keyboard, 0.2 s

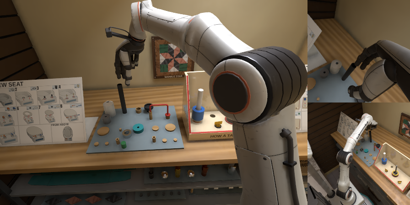R -153 289 665, -15 99 -8, -46 0 89, 64, tips 21 24 177, 34 109 178, 9 109 178, -14 57 94, -30 55 84. Base. Camera 531, -3 54 84, 100 5 0

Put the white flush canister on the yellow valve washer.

> a41 f20 w12 q7
